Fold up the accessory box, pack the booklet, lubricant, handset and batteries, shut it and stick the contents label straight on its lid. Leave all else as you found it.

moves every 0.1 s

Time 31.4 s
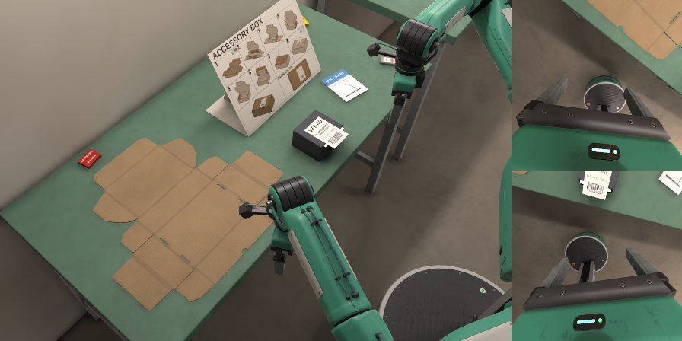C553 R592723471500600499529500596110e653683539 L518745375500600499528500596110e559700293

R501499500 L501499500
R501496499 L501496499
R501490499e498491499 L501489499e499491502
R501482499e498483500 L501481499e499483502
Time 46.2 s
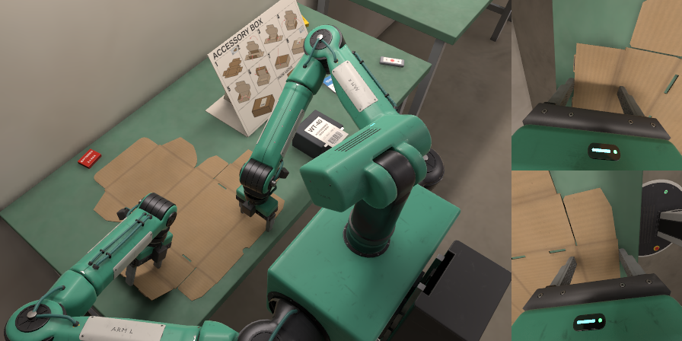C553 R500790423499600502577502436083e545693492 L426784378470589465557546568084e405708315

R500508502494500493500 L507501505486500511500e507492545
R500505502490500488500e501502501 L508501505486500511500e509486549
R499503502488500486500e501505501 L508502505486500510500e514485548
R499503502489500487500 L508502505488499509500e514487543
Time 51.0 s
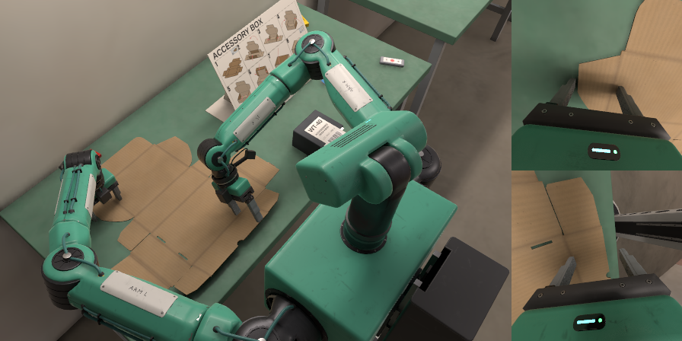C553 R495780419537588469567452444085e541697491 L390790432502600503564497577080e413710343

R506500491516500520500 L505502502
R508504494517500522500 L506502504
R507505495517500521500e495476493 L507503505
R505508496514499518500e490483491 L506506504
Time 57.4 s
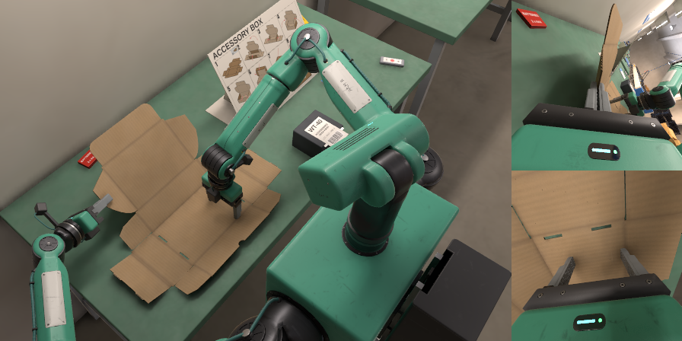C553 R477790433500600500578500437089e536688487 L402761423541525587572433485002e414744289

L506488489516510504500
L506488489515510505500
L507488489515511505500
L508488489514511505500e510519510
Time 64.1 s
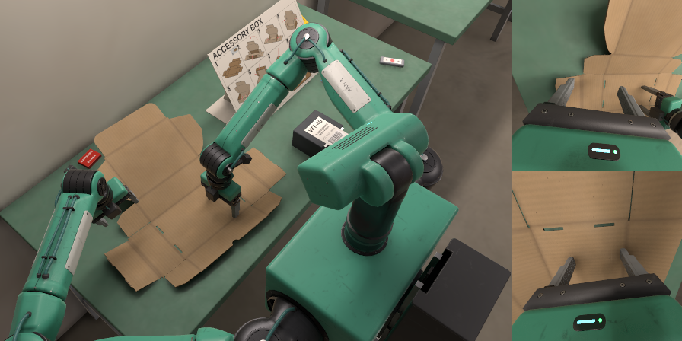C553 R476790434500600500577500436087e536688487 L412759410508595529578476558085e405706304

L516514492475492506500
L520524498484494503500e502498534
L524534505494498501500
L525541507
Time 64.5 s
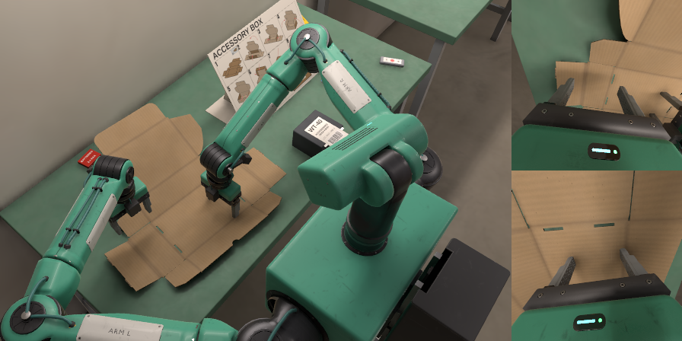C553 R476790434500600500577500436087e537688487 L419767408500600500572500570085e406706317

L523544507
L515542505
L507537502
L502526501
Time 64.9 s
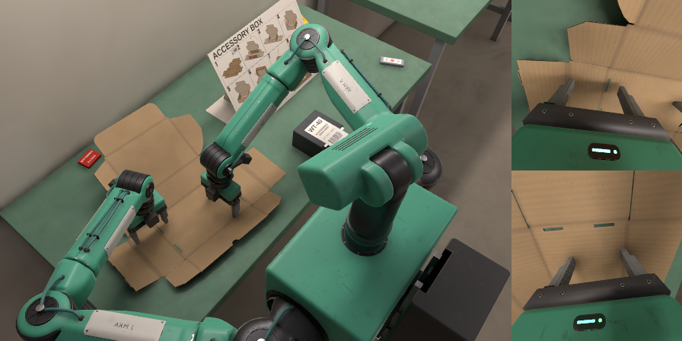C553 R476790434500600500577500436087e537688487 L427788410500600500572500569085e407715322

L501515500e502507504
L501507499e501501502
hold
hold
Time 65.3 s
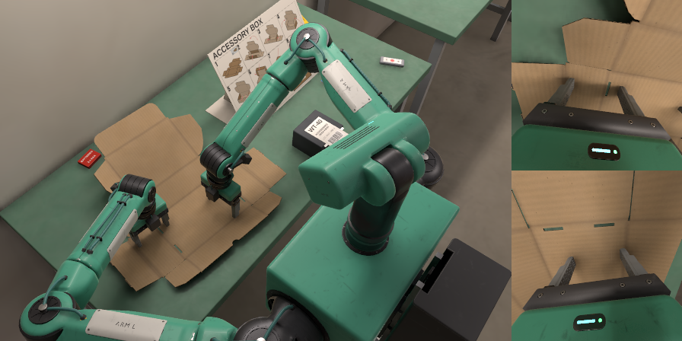C553 R476790434500600500577500436087e536688487 L427790410499600500572500569085e407716322

R505493497
R506477496500500501500
R512470491501502502500
R522474484503505503496
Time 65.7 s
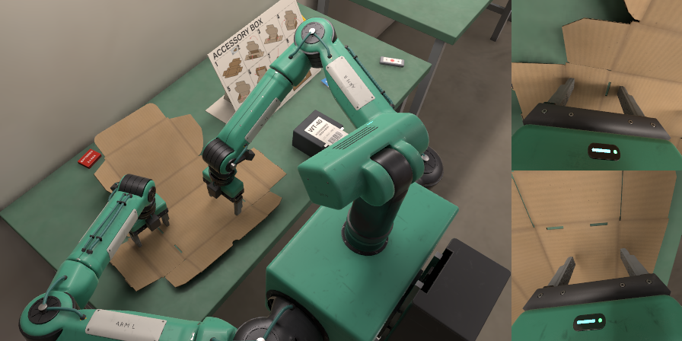C553 R479783432500600500576500435089e539684488 L427790410500600500572500569084e407716322

R529482478503506503500e505481498
R532487476503506503500
R531494475505505505500
R527500476506503506500
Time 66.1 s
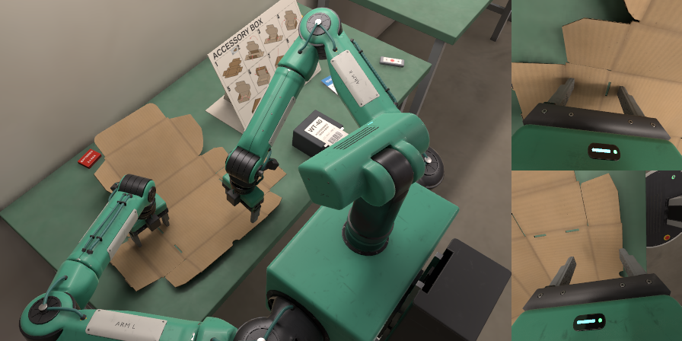C553 R492777422493600507570509429085e540677486 L427790410500600500572500569084e407716322

R517502484
R507502493501500501500
hold
hold
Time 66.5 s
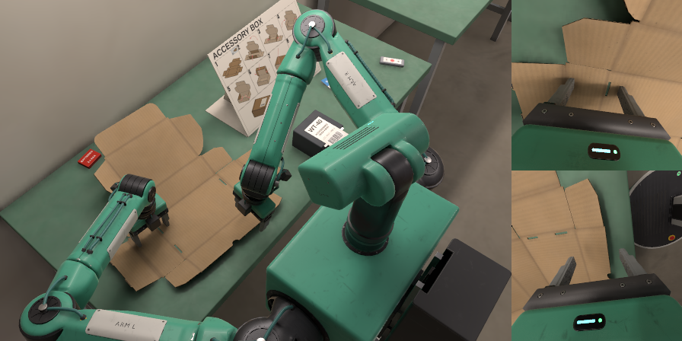C553 R496778418490599510569514429085e537677485 L427790410500600500572500569084e407716322

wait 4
R500500500
hold
R500500499
hold
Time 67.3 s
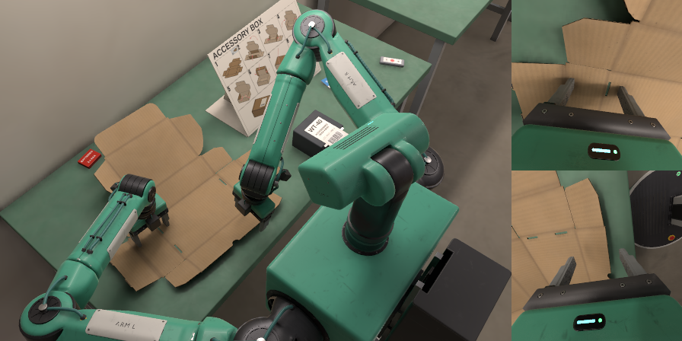C553 R496778418490599510569514429085e537677485 L427790410500600500572500569084e407716322

R500502500
R499514502
R496525504e492516500
R493522508
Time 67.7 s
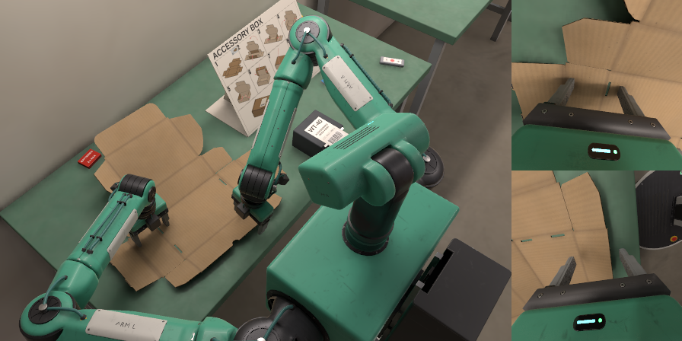C553 R495783419491599510569514429085e535681485 L427790410500600500572500569084e407716322

R490510510
R489494512
R488481512500500500483
R486475514498500498500
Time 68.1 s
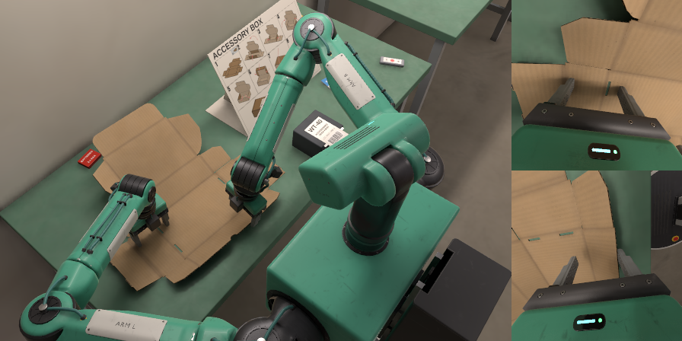C553 R491781424492599509569512429069e537680486 L427790410499600500572500569085e407716322

R482478517496500496476
R480488519494501495500
R478498522494501495491
R479506521496500496500e499510502
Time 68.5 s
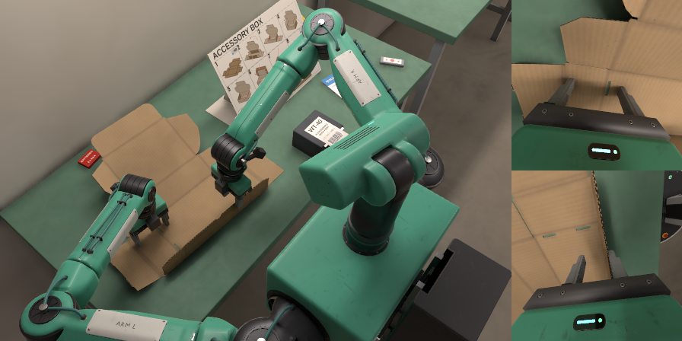C553 R482777432500600500570500428045e543679488 L427790410499600500572500570085e407716322

R482511519e496507500
R484514516501500500497e493510499
R490514510501501501496e495510500
R507503494
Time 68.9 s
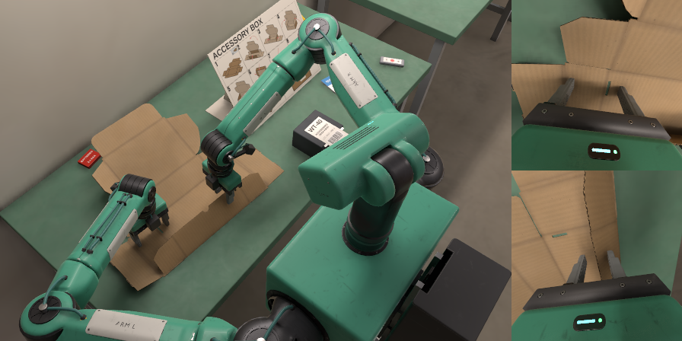C553 R477782437500600499569499428041e541682488 L427790410500600500572500570085e407716322

R522491478501500501484
R524490476
R516495484500500500486
R510499489 L501504499
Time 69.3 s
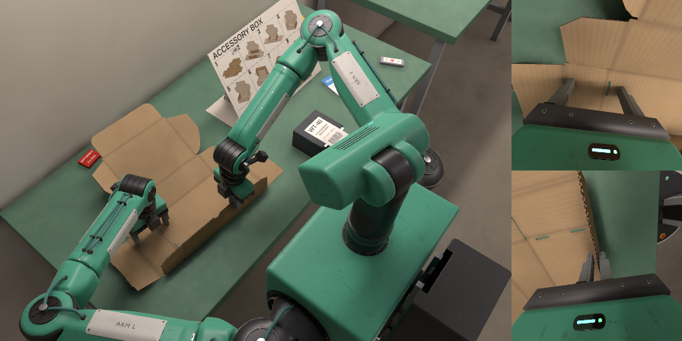C553 R485779429500600500570500428011e542680488 L427790410499600500572500570085e407716322

R507501492500500500496 L501500499
R506501494 L501491499
R504500496500500500495 L501480499
R503500497 L501473499
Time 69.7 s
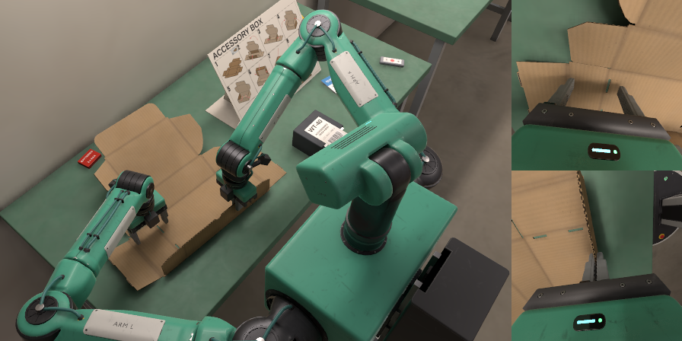C553 R487779427500600500570500428003e542679488 L427786411500600500572500569085e407714322

R504500497 L502475498
L501484499
L501493500
hold
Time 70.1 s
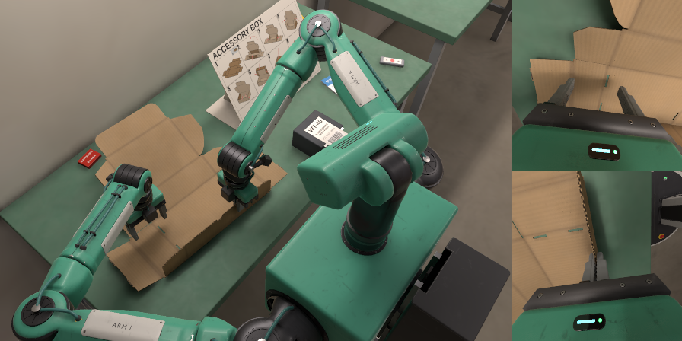C553 R488779426500600500570500428003e542679488 L427779410500600500572500569085e406711321

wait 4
R501500499 L501499499
hold
hold
R500500495500499500500 L487489485500498500496e497491484
R498500490500498500500e489499494 L473479471500496500492
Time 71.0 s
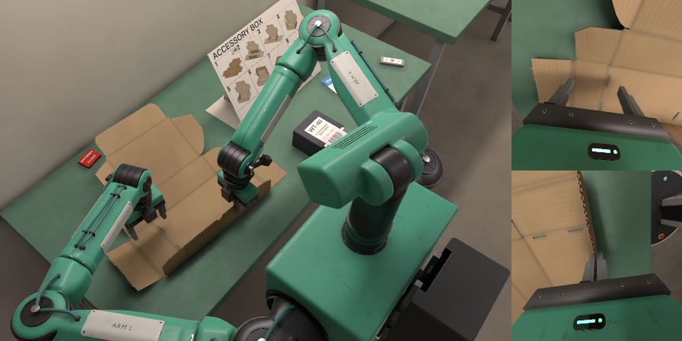C553 R488779426500600500570500428003e541679487 L425778408500600500571500570083e406710318

R495500485500497500500 L467475463500496500500
R494500483500496500500 L467476463500496500496
R494500484500496500500 L467476464500496500500
R495500484500496500500 L469477467500496500496
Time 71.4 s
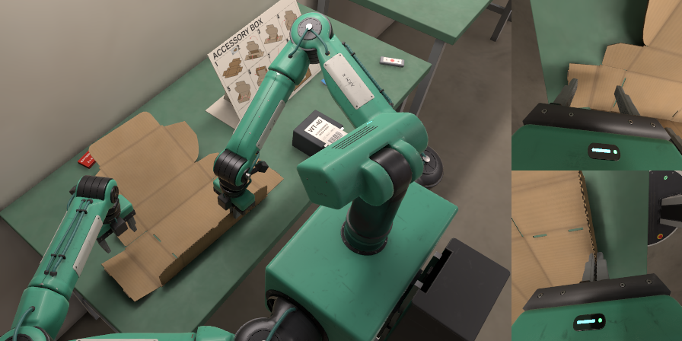C553 R485779420499600501573501431003e535679484 L411767393500600500567499574073e405704301

R495500484499496499500 L471480474503497499500
R495500485499496499500 L474484483508499497496
R496500487500496500500 L479490496517503494500
R497500489 L484495507525506492497e506512470
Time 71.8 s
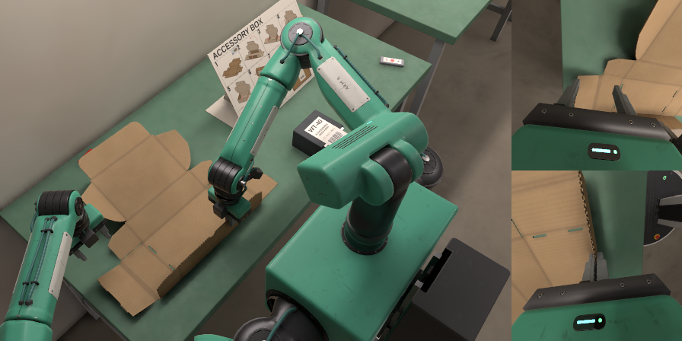C553 R483779414500600500575500434003e529680481 L400761385504599509565490575065e406705286

R499500493500498500500 L486497513529507490500e507516472
L487497516530507490496
R501500500 L487497517530507490500
L488496516530507490496
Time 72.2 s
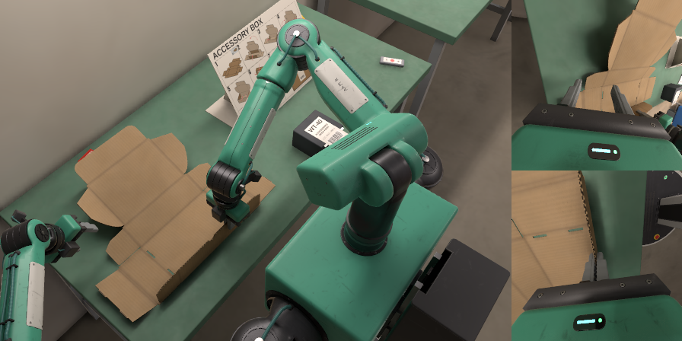C553 R482779412500600501577501436003e528680480 L394760391521585548568452556058e409713275

L487495515530507490500
L486495514530507490496
L487495513529507491500
L489495512527506491500e504533515
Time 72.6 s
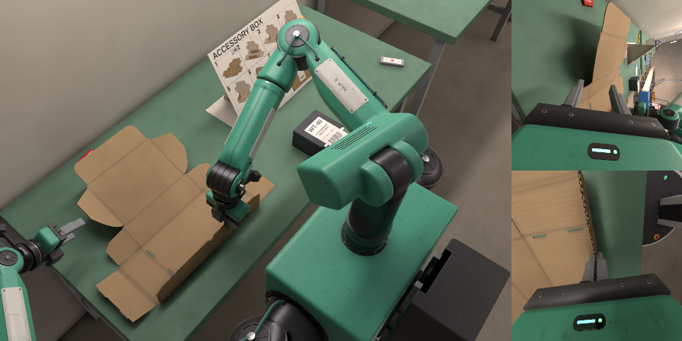C553 R482779412500600500577501436003e528680480 L387758397539553575563425521050e412726276

L494496508518504494500
hold
R502500500500499500500 L502498501502500499500
hold
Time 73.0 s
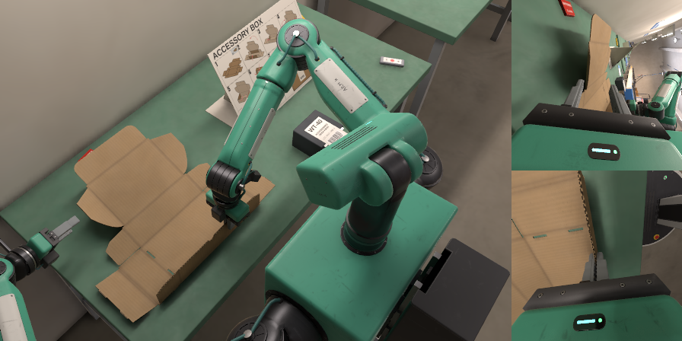C553 R482779412500600500577500436003e528680480 L384757400546533582558418501050e412732278

hold
hold
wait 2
L502498501
hold
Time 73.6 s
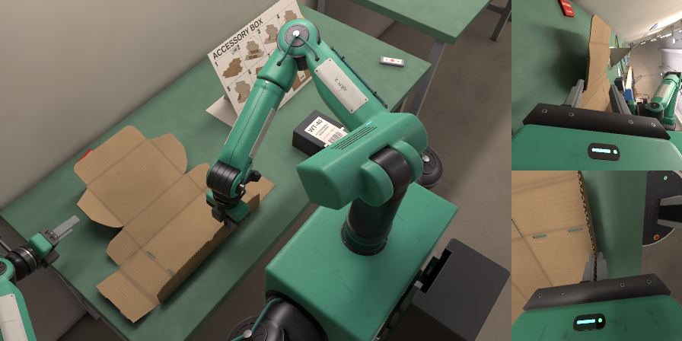C553 R482779412500600500577501436003e528680480 L384757400546533583557418501050e412732278

hold
L502499500
hold
L502501502499500501496
L504510513494498503500
L506519524489495504495
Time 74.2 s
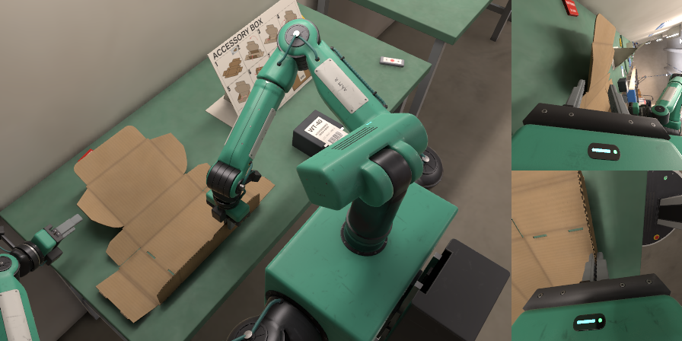C553 R482779412500600501577501436003e528680480 L385760404543539582559420507040e412732280

L509520527491496503500
L511516524495498502494
L512513522e497504519
L512511520e498504518
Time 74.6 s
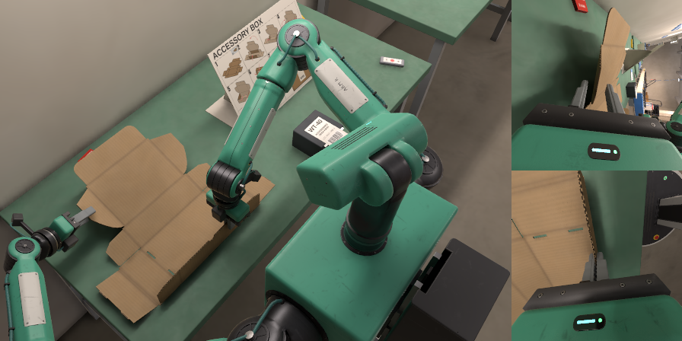C553 R482779412500600500577500436003e528680480 L389767414540545580561422514035e410732288

L507506512
L503501504
hold
L502499500500500500489
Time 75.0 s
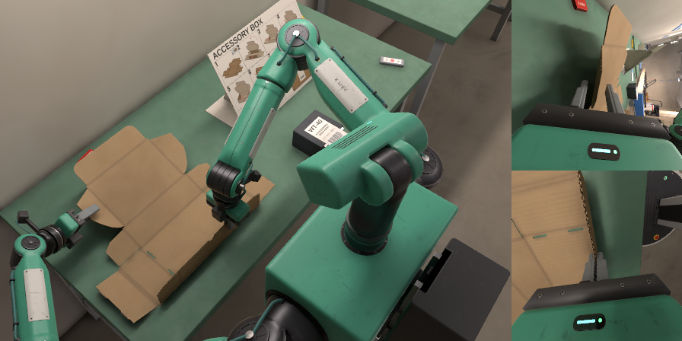C553 R482779412500600500577501436003e528680480 L390769416540545580561422514035e410733290

hold
L501498500
hold
hold
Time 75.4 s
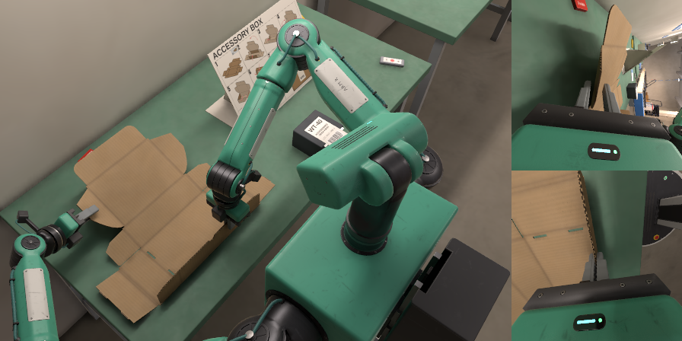C553 R482779412500600500577501436003e528680480 L390769416540545580561422514024e410733290

L502499500500500500488
hold
L502499500500500500488
L501498500
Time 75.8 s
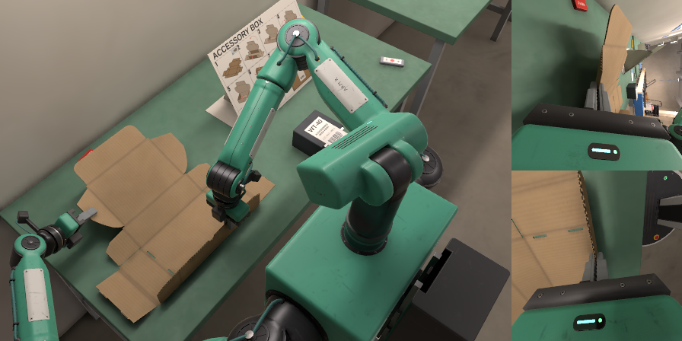C553 R482779412500600500577501436003e528680480 L391769416540545580560422514002e410733290

L502498500
hold
hold
L506491496506501504500
L510483492513503508500
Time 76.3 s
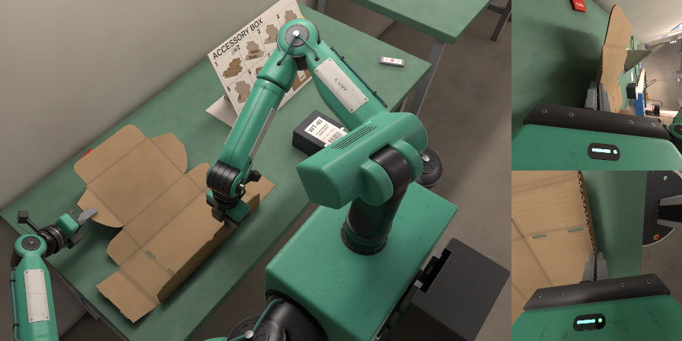C553 R482779412500600500577500436003e528680480 L391767416539543581563423511002e411734288

L512481489516504509500
L511483490516506508500
L510486492516508505500
L509489492516510503500
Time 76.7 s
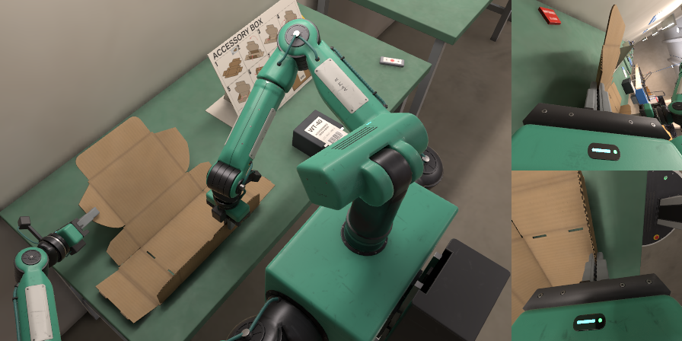C553 R482779412500600500577501436003e528680480 L395760412542528587571431488002e414740281

L509490492516510503500
L510491492515510504500e511529510
L511490491515510504500e512530512
L512491490515510505500e509522510
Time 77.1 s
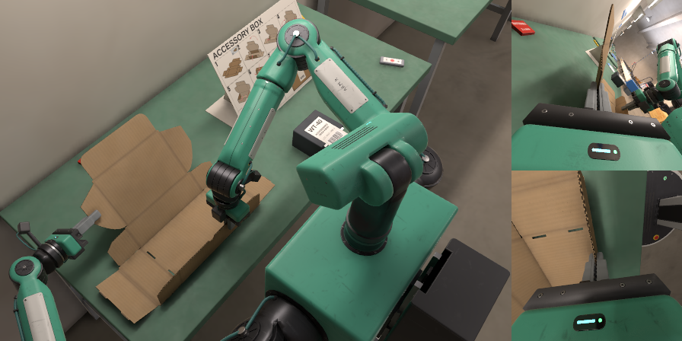C553 R482779412500600500577500436003e528680480 L399757408553511584571441462002e419750283

L513490490514510506500e507517510
L514490490514510507500e508519513
L515491490514511508500e507516513
L515492490513511508500
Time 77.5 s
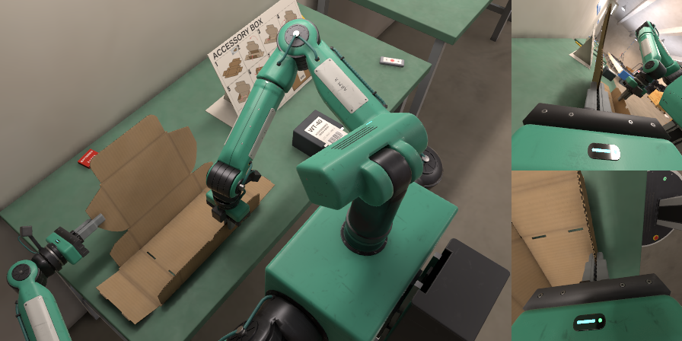C553 R482779412500600500577500436003e528680480 L403753404563502577570456444002e422757286

L515493490513511508500
L516493490512512508500
L515493491511513508500
L515495493510514507500
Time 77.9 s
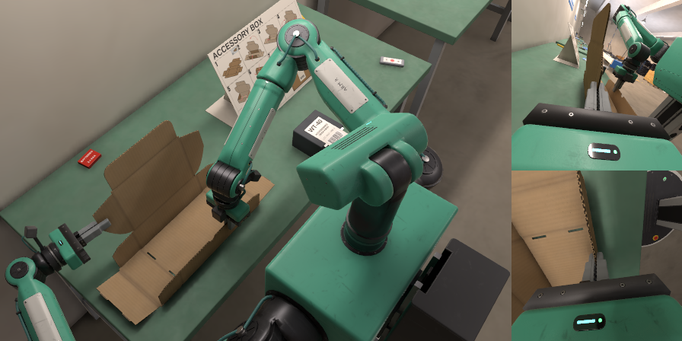C553 R482779412500600500577500437003e528680480 L409750399577498564562480424002e423759289

L514496494509515507500
L514496494509515507500
L513496494508512507500
L513497494507508505500
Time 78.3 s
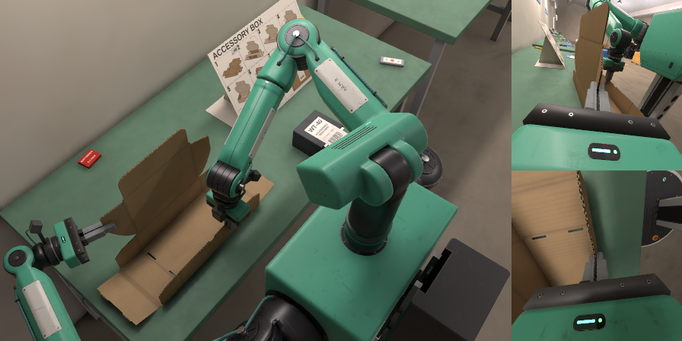C553 R482779412500600500577500437003e528680480 L414749396588500547547498412002e421758296

L510498495504497502500e502502488
L507498495501487500500
L506499494500482498500
L505499494500483498513
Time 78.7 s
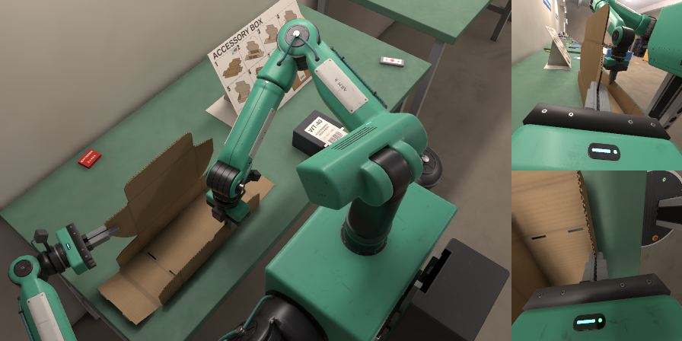C553 R482779412500600500578500437003e528680480 L416749394580501559559503420002e424760285

L504499497500490499500
hold
hold
L502500501500499499500
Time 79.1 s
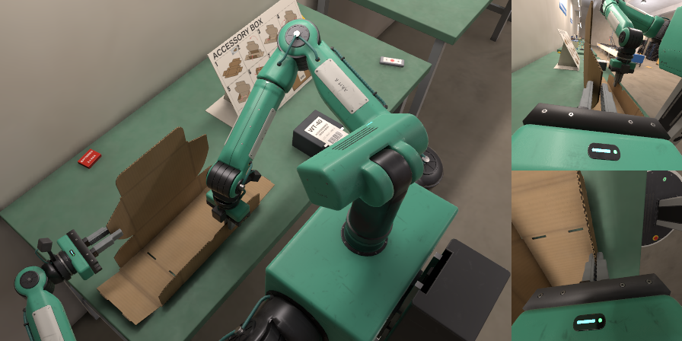C553 R482779412500600500577500437003e528680480 L417749393575501566566502425015e426761279

L510499504500494499500
L517499508500489500500
L519498512500490500500e507503489
L517498516500494500497
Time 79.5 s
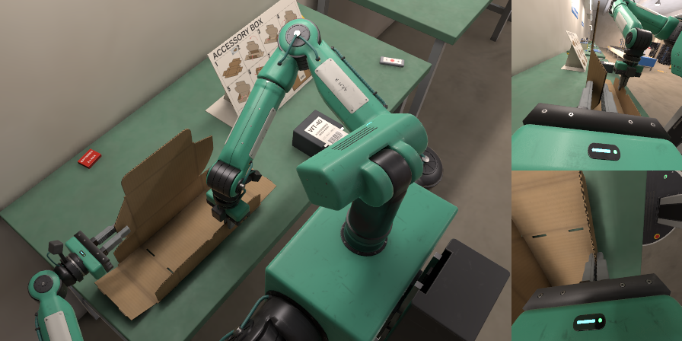C553 R482779412499600500576501435003e528680480 L421749395566500575575502434017e429762274

L515499517500498500507
L513500515
L511500510
L509499506499501499490
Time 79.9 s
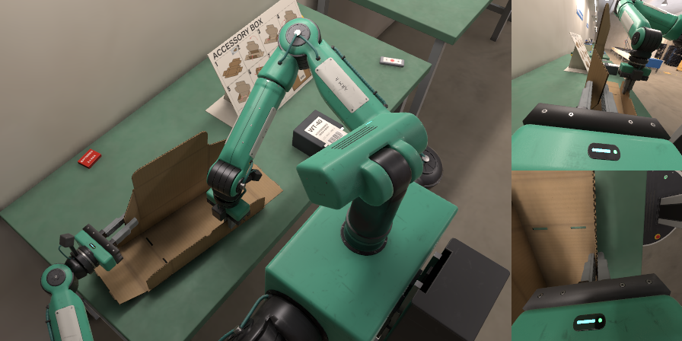C553 R482779413500600501576501435005e528679480 L424749401563500577577503437017e430764276

hold
L508499503499503499493
L509500503498503500495
hold
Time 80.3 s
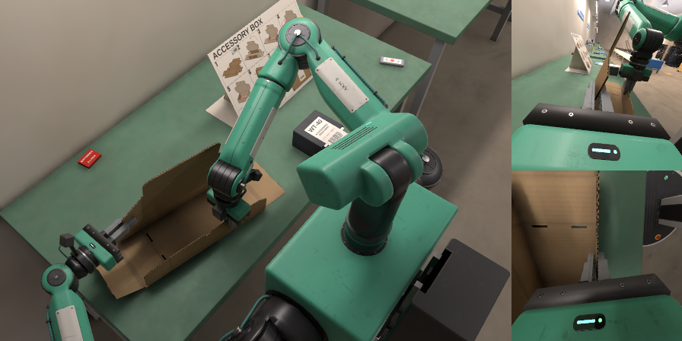C553 R482779413500600501576501435006e528679480 L424749401563500578578503437007e430764276

hold
L509499503499503499500
hold
hold
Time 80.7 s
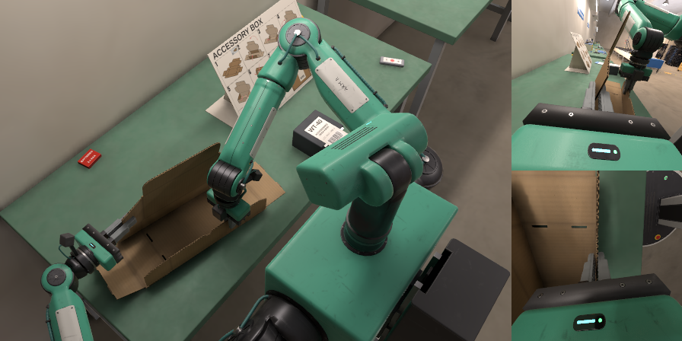C553 R482779413500600501576501435006e528679480 L424749401563500578578503437007e430763276

L504500498
L499500492
L495499488
L492499488
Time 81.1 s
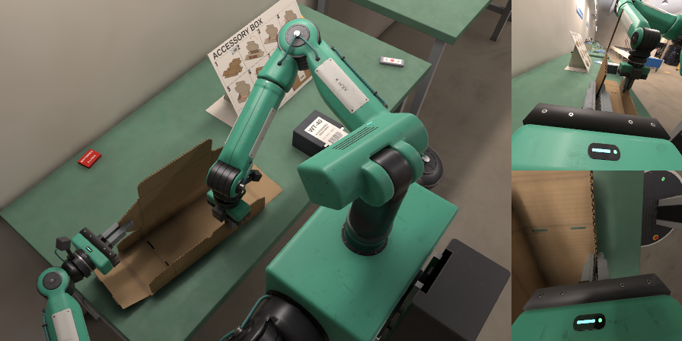C553 R483779412501600500576499435004e528680480 L422749397564500577577503436005e430763274

L488499496497501495500e494494503
L486500504493501491500
L483501512490501488500
L482503517489501486500
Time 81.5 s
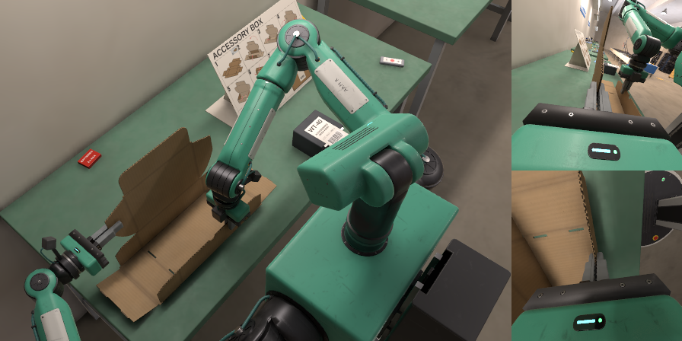C553 R483779412501600501577500436003e527680479 L415749398564500577576489436003e427760277

L482505518488501485500
L483506518487501485500
L484508517487500485500
L484511517487500485500
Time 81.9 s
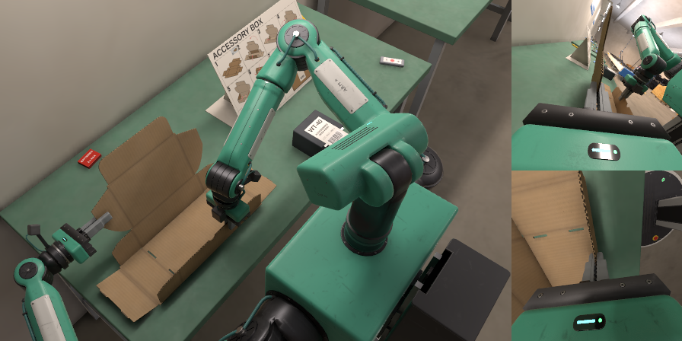C553 R483779412501600501577499436003e527680479 L408752404565500576571465439003e423759287

L484513516488500485500e492495525
L486514516488500485500e492494524
L487515515487500485500
L489515514488501487500
